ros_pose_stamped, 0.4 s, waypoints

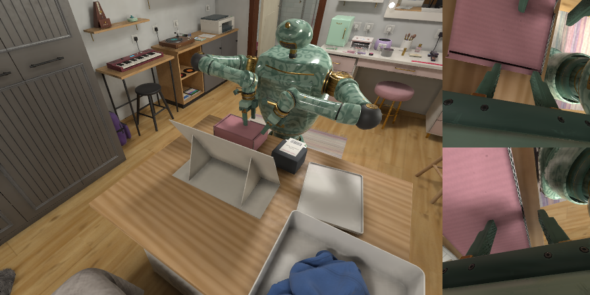R 381 -85 87, 1 11 -99, -100 0 -1, 70. L 409 24 87, 0 -43 -90, -100 0 0, 50. Base. Camera 1296 396 727, -63 -46 -62, -57 82 -2
right_pose: {position: {x: 0.3805, y: -0.0854, z: 0.0874}, orientation: {x: -0.707, y: 0.705, z: 0.034, w: 0.041}}
right_gripper: {position: 0.0700}
left_pose: {position: {x: 0.4087, y: 0.0241, z: 0.0871}, orientation: {x: 0.691, y: -0.688, z: 0.158, w: 0.158}}
left_gripper: {position: 0.0502}
base: {forward: 0.0000, left: 0.0000, turn_left: 0.000}

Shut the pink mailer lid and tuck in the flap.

right_pose: {position: {x: 0.3812, y: -0.0854, z: 0.0980}, orientation: {x: -0.707, y: 0.705, z: 0.035, w: 0.037}}
right_gripper: {position: 0.0699}
left_pose: {position: {x: 0.4084, y: 0.0240, z: 0.0906}, orientation: {x: 0.693, y: -0.688, z: 0.149, w: 0.154}}
base: {forward: 0.0002, left: 0.0003, turn_left: 0.000}
